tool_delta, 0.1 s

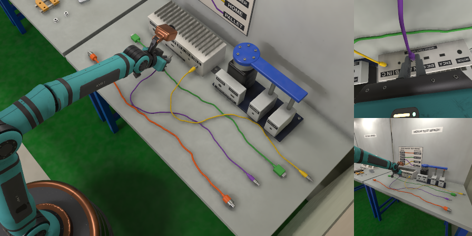R -84 1190 902, 47 71 53, -74 -1 67, 13. Camera 1261, -3 89 46, 100 3 0

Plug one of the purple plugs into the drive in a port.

R490493525508500507487
